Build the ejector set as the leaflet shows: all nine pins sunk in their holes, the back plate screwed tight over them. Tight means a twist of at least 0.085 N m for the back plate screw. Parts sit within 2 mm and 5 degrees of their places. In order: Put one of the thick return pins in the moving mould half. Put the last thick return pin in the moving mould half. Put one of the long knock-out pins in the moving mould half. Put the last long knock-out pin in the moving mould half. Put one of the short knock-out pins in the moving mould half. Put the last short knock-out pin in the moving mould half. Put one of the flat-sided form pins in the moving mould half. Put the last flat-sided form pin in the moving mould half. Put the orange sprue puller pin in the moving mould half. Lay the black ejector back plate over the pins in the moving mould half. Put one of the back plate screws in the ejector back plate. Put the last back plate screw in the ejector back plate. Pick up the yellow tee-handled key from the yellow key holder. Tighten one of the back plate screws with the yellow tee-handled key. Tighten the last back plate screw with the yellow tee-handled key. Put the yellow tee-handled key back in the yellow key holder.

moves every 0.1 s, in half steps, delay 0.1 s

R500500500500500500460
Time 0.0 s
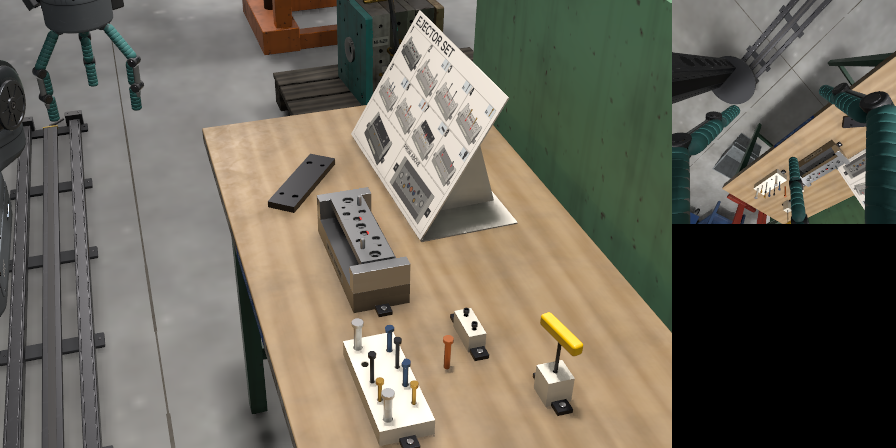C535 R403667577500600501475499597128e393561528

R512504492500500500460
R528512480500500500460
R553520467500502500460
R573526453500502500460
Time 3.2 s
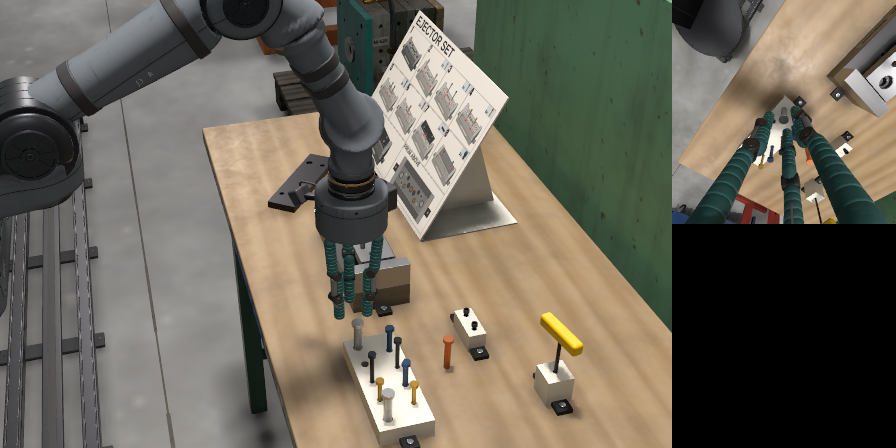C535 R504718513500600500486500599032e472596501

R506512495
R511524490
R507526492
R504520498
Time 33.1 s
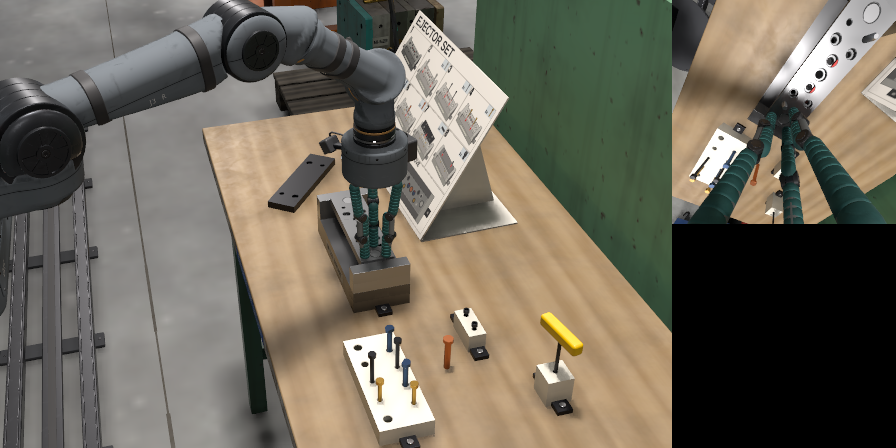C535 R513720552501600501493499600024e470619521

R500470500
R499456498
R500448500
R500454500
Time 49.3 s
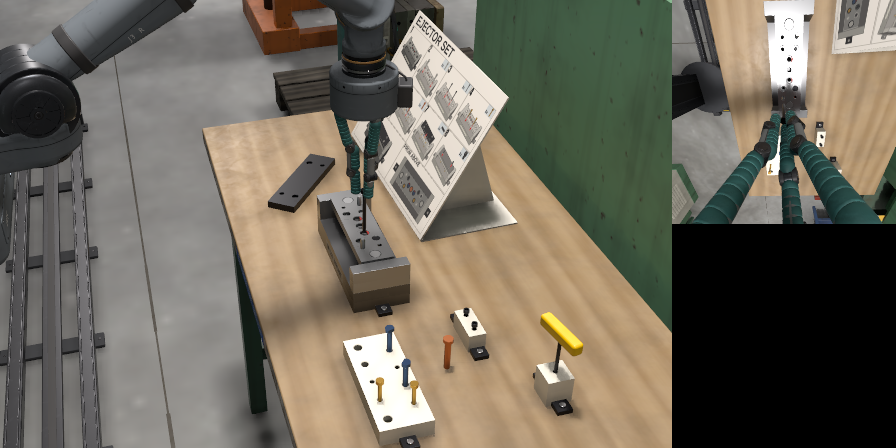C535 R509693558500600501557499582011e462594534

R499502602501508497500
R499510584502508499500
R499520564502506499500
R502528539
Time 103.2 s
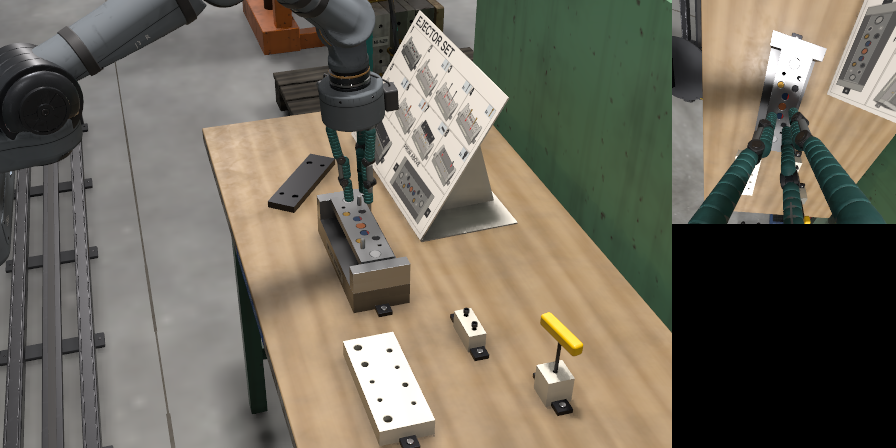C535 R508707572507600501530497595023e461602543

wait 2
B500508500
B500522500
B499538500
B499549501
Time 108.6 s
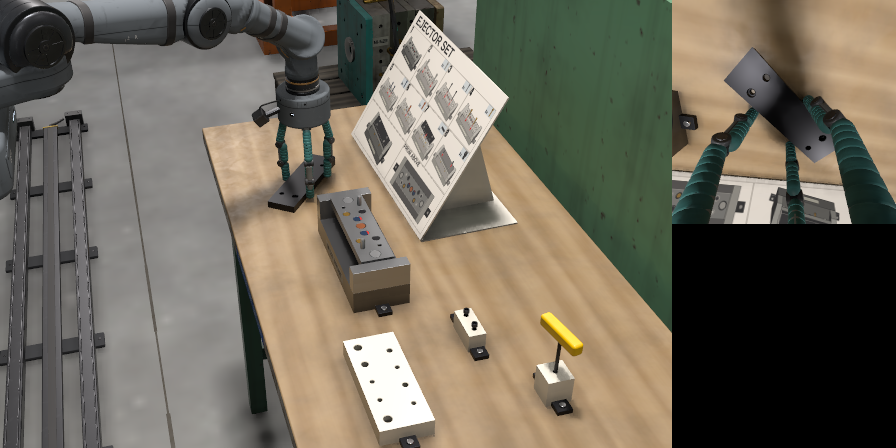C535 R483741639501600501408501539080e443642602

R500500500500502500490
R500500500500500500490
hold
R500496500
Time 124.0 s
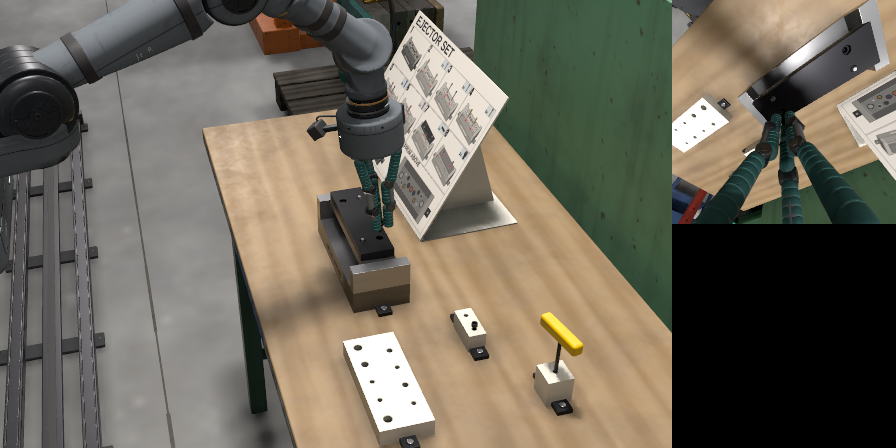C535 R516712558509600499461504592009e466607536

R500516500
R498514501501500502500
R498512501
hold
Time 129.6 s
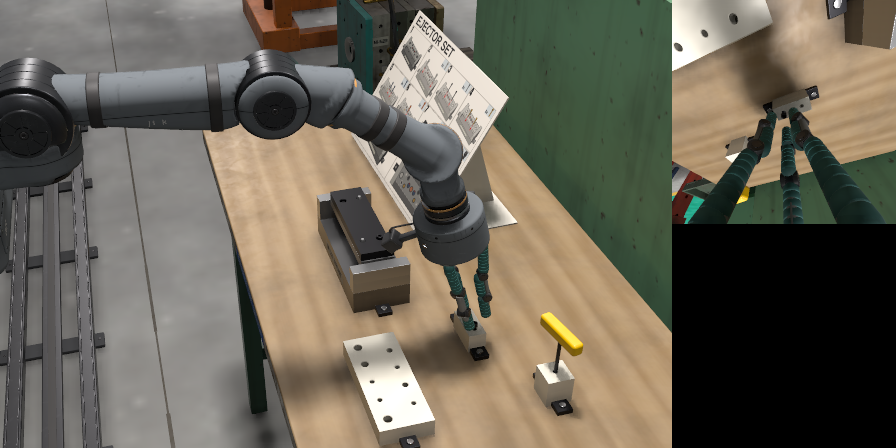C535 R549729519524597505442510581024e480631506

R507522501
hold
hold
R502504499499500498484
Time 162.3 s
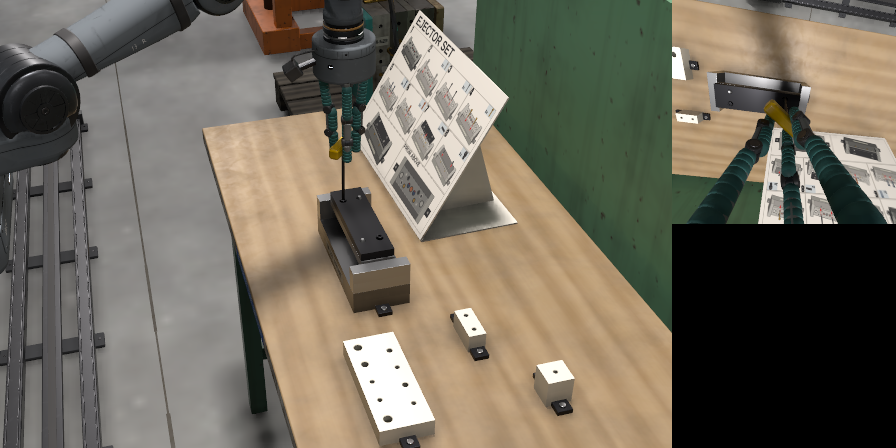C535 R502694587500600501414500550027e458607549

R497500495500614500500e500492496
R496500495500614500500
R496500495500614500500
R495500498500614500500
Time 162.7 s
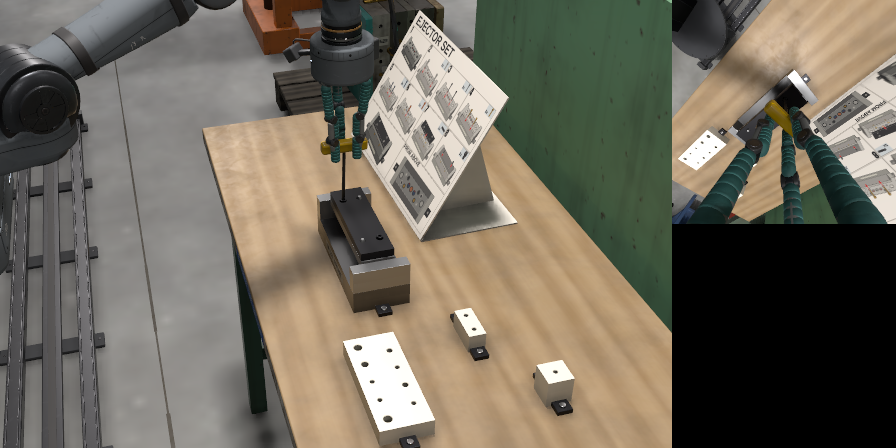C535 R501694585501600501483499598027e457605549

R493500499498614501500
R494500501498614501500
R494500501500614500500
R494500501500612500500
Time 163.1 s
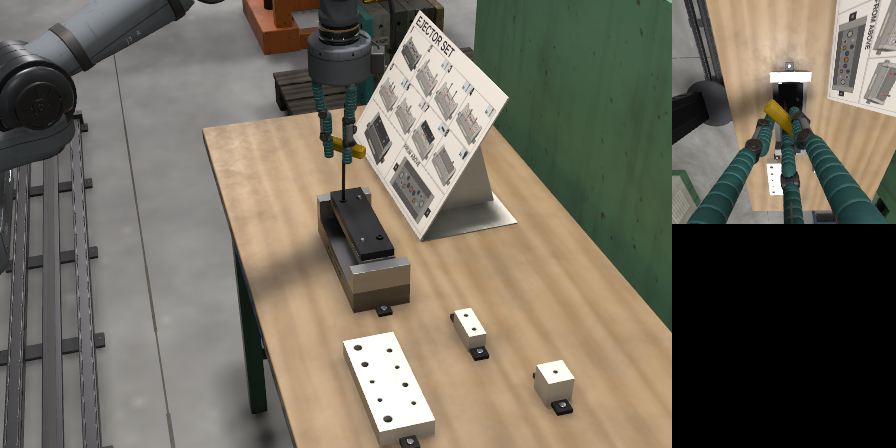C535 R500694585500600500564499576027e456604550

R495500503500612500500
R495500504500614500500
R496500506500616500500
R496500506500610500500
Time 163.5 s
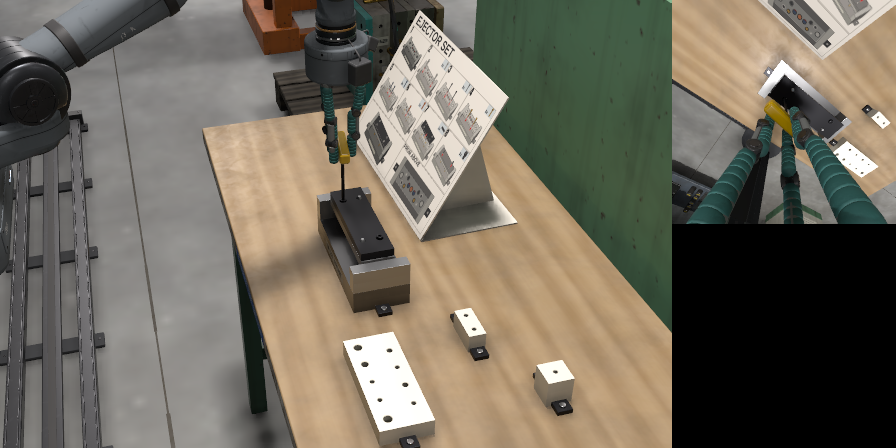C535 R499694586501600501600499500027e454603552

R498500505500594500500
R500498504500572500500
R499494503500542500500
R500486500500510500500
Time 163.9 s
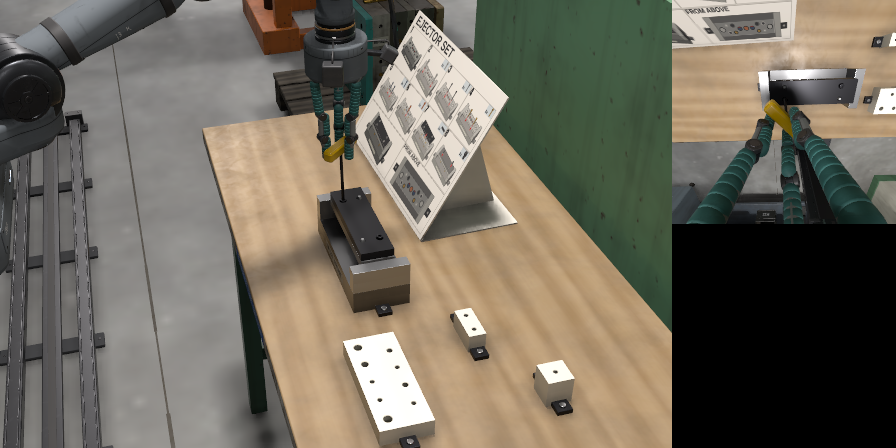C535 R499694587501600500583500444027e453604554

R499482498501472502500
R498488496501442502500
R502496495500414500500
R502498495500396500500
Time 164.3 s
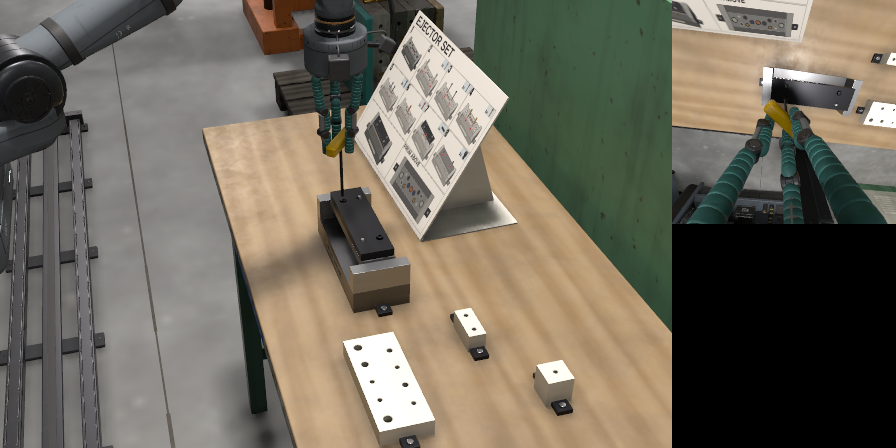C535 R499691587500600501590500457027e453603553

R504498494500390500500
R504500494500388500500
R505500496501386502500
R505500497501388502500
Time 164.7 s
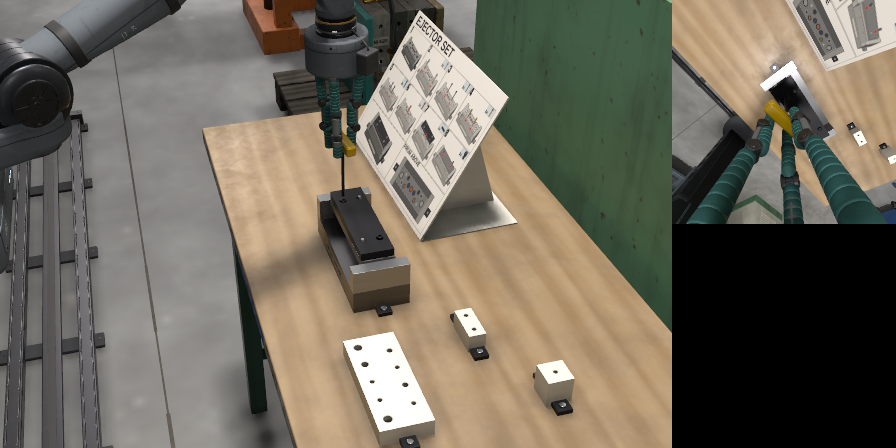C535 R499691586501600500588499547027e454601551

R506500499501386502500
R506500499502386499500
R506500499500386500500
R505498502500386500500
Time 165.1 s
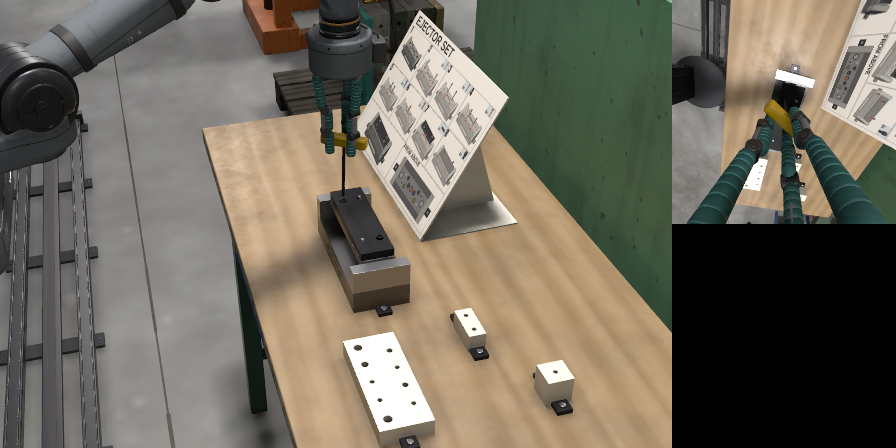C535 R501691585501600501520499598027e456602549

R506500504501388502500
R504500505500386500500
R503500505500388500500
R501500506500386500500
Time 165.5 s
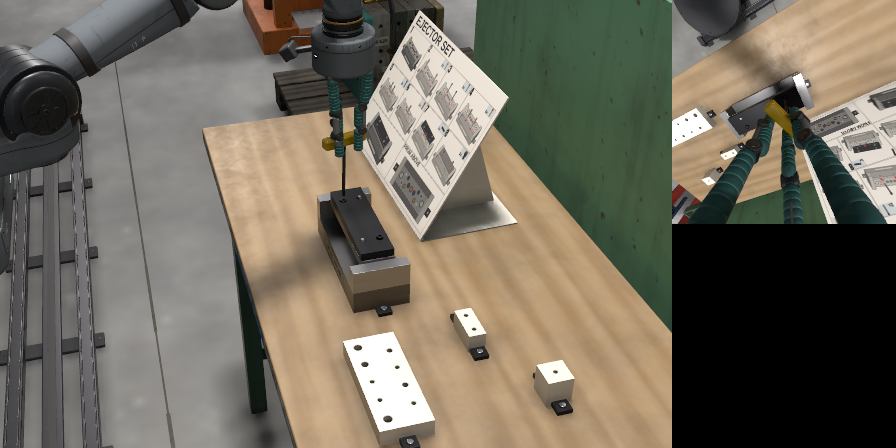C535 R502691586501600501448500585027e457605549

R501500506500386500500
R501500506500384500500
R498500505498386501500
R495500504498388501500
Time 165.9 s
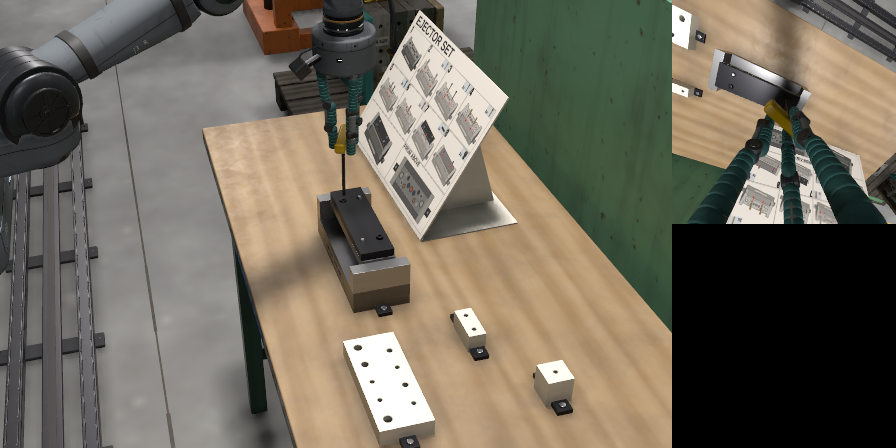C535 R502691587501600501400501504027e458607549

R496500506500386500500
R495500503500386500500
R494500501500386500500
R494498501500390500500
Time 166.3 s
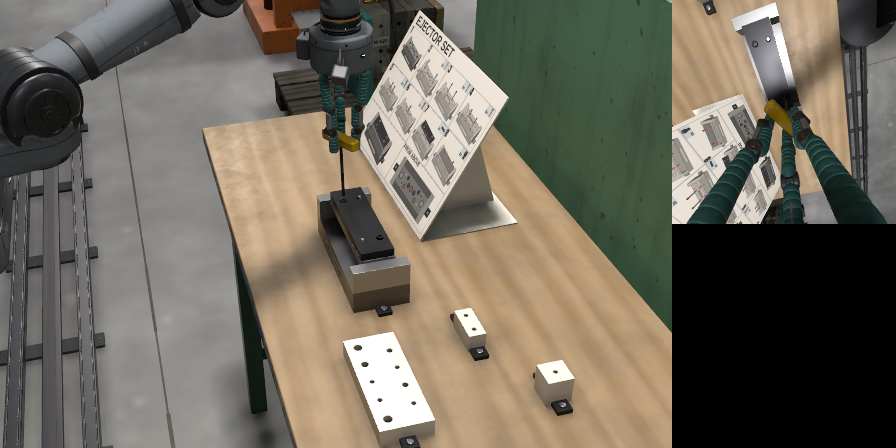C535 R501691588501600501425501434027e457608549

R494498501500404500500
R496500500498426501500
R499506498498460501500
R500510500500486500500
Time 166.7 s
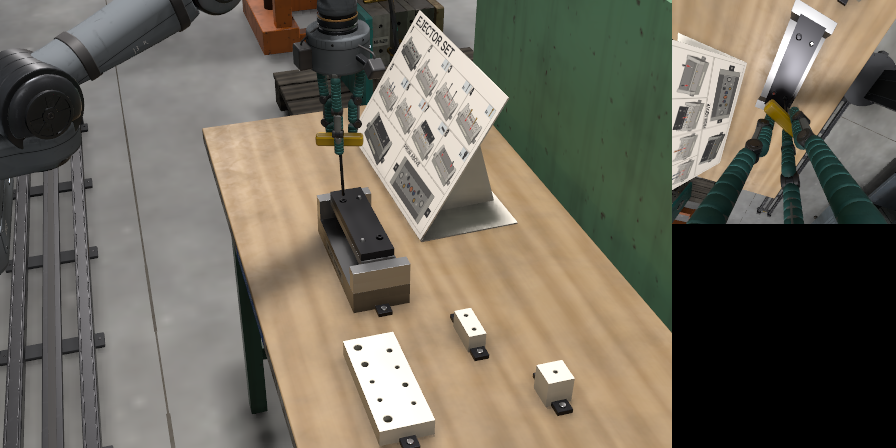C535 R500691588501600500486501401027e457607549

R500510500
R500508500
R500508500
R500506500
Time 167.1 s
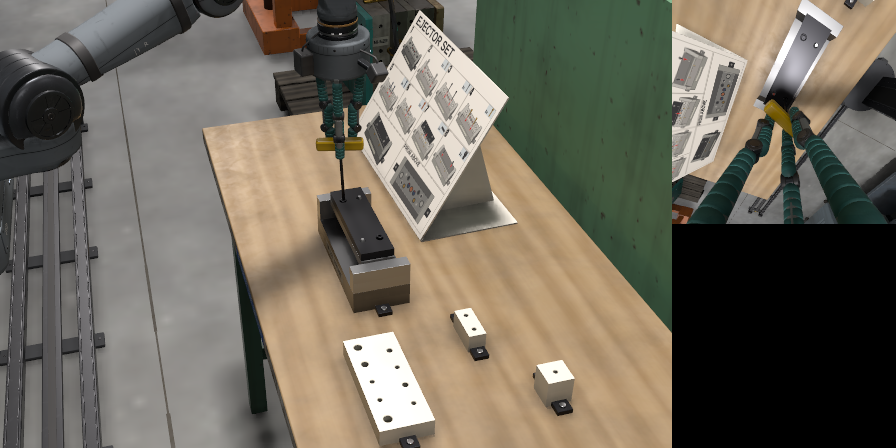C535 R500693588501600500492501400027e457608549

hold
hold
R500500500
hold
R500500500500504500500
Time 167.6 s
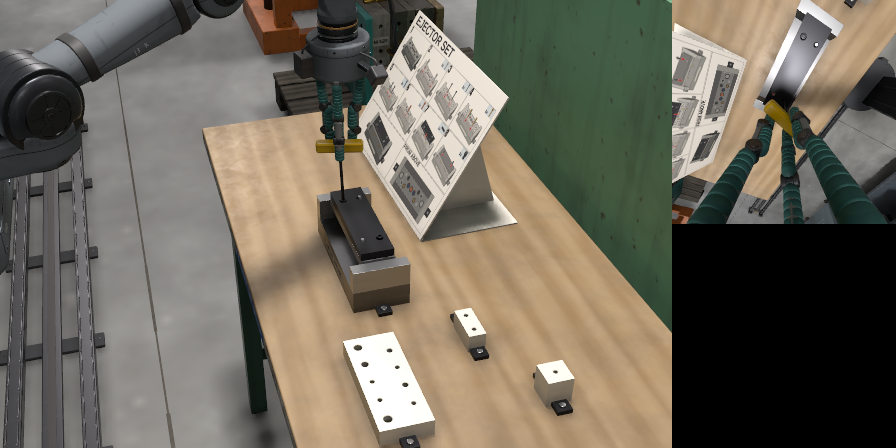C535 R500694588501600501492501400027e457608549

R503500501500528500500
R504500500500558500500
R504500500500584500500
R506500499502604499500
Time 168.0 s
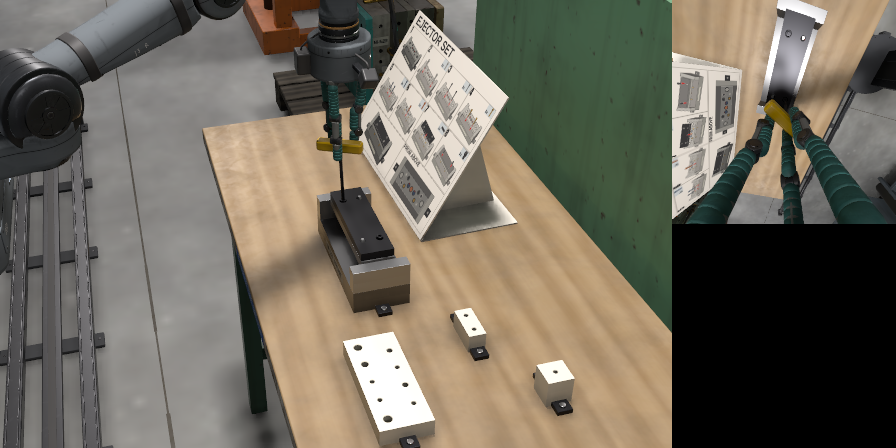C535 R500694588500600500462501407027e457609549

R506500499499612498500
R505500497500614500500
R505500496500612500500
R505500496502614499500
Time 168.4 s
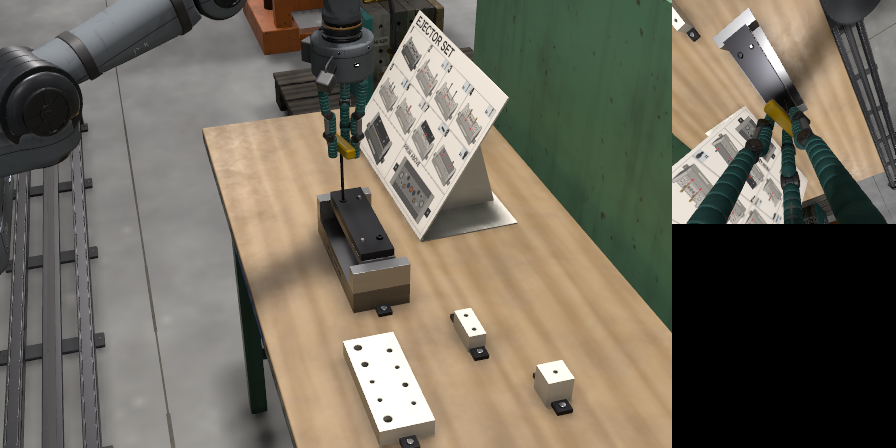C535 R502694588500600501406501467027e458609550

R504500494499612498500e502500495
R502500495500614500500
R501500493500614500500
R499500494500614500500
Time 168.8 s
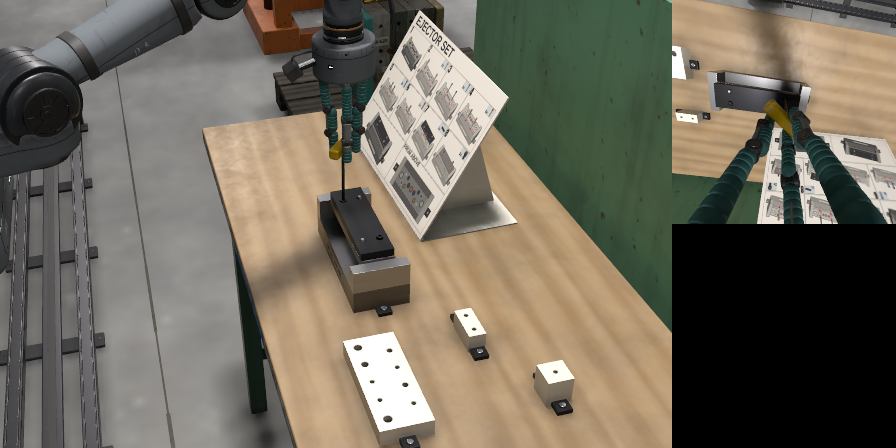C535 R502694587500600501413500550027e458609549

R497500495499614498500
R496500495499614498500
R496500495500614500500
R496500495500614500500
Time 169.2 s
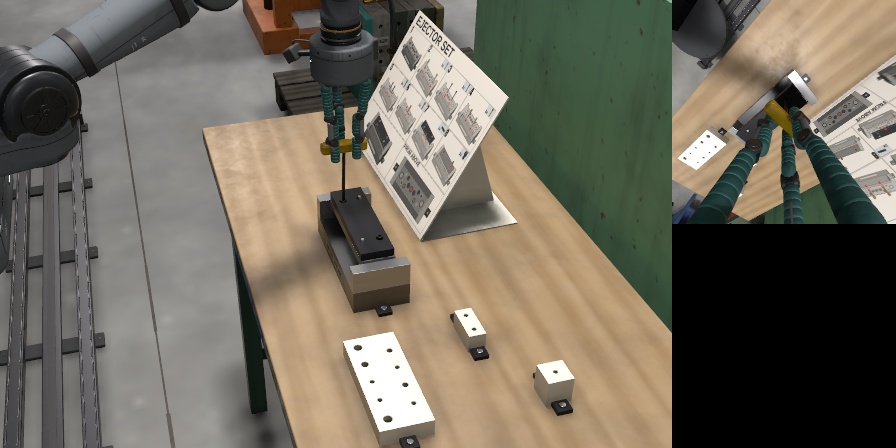C535 R501694586501600501483499598027e457606549

R495500498500614500500
R494500501500614500500
R494500501500616500500
R495500503498614501500
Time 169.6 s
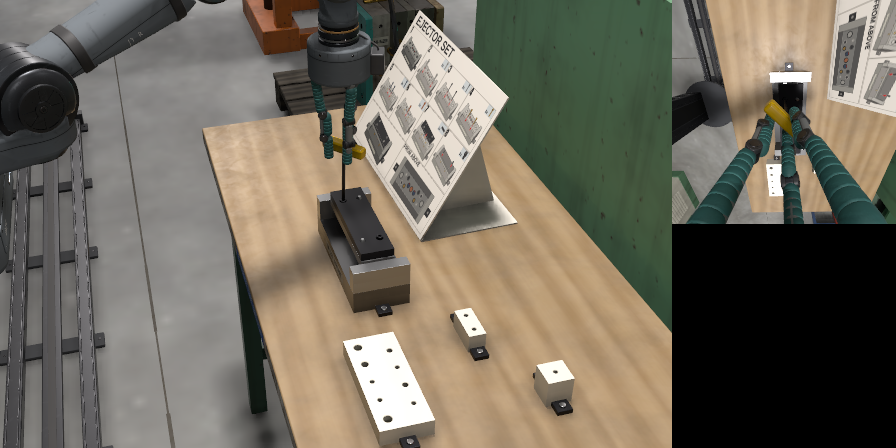C535 R500694585501600501556499583027e456603549

R495500504500614500500
R495500504500614500500
R496500506500612500500
R498500505500610500500
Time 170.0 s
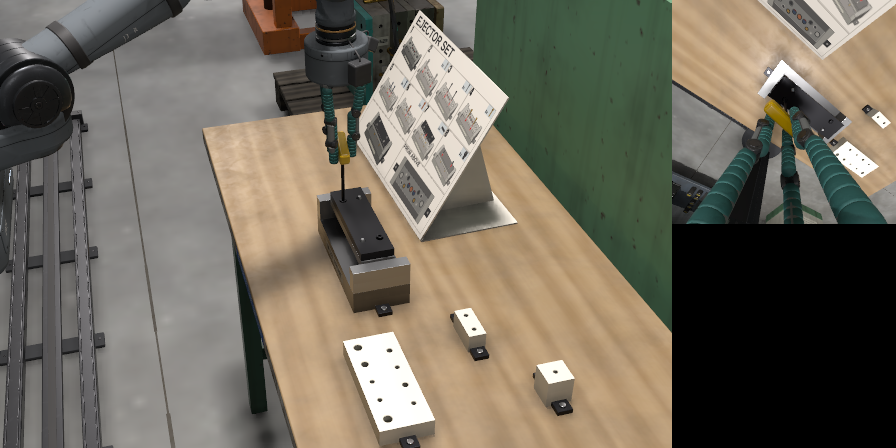C535 R499694586501600501599499511027e455603551

R498500505500594500500
R500498504500574500500
R499492503500542500500
R498486501500508500500
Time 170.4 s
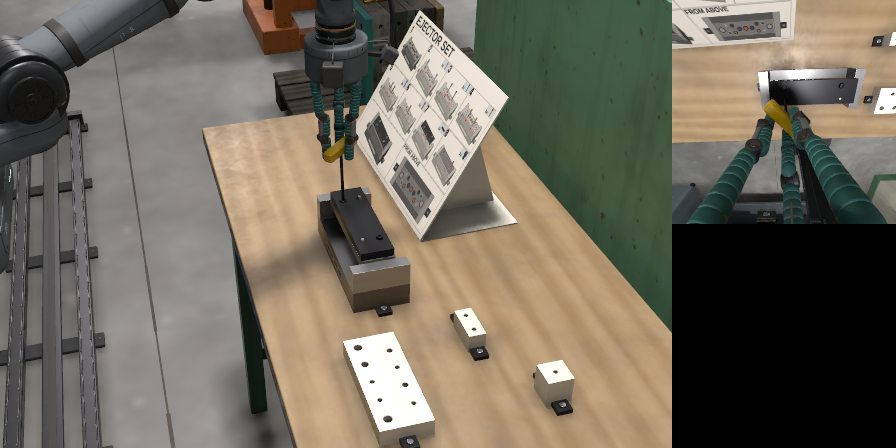C535 R499694587500600500580500440027e454604553

R499484498500472500500
R500488496500442500500
R502494495501416502500
R502500495501396502500
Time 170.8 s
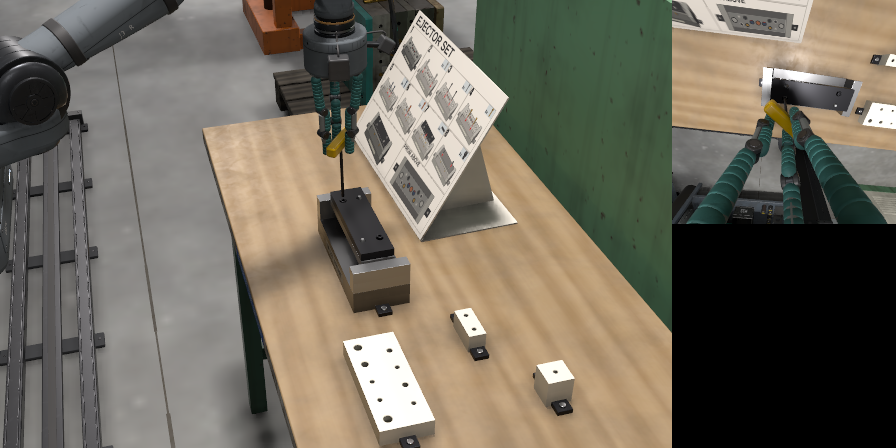C535 R499691587501600500591499458027e453602552

R502500495500388500500
R502498495500388500500
R505498496500386500500
R507500497501386502500
